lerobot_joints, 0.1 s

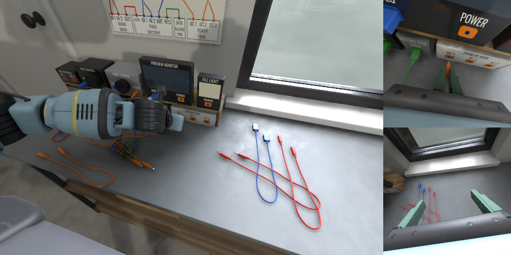R joints 130 80 -64 129 81 -79 42, 505 -343 264, 69 11 -71, 15 -99 -1, 110. L joints 116 47 -93 116 37 -71 79, 610 204 29, 69 0 -73, 0 -100 0, 10. Torso joints 272. Base. Head 17 46. Camera 231 24 429, 67 21 -72, 29 -96 0
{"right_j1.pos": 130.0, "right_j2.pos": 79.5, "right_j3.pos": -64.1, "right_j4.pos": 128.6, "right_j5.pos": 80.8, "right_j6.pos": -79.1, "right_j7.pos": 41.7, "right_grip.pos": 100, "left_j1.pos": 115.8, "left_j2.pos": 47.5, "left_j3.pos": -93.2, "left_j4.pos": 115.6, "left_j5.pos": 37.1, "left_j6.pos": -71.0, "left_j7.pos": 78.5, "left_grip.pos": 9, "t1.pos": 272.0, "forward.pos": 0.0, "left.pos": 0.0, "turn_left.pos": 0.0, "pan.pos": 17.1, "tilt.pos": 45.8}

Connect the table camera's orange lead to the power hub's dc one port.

{"right_j1.pos": 130.0, "right_j2.pos": 79.5, "right_j3.pos": -64.1, "right_j4.pos": 128.6, "right_j5.pos": 80.8, "right_j6.pos": -79.1, "right_j7.pos": 41.7, "right_grip.pos": 100, "left_j1.pos": 116.0, "left_j2.pos": 47.5, "left_j3.pos": -92.7, "left_j4.pos": 114.7, "left_j5.pos": 38.2, "left_j6.pos": -70.2, "left_j7.pos": 77.8, "left_grip.pos": 0, "t1.pos": 272.0, "forward.pos": 0.0, "left.pos": 0.0, "turn_left.pos": 0.0, "pan.pos": 17.1, "tilt.pos": 45.8}
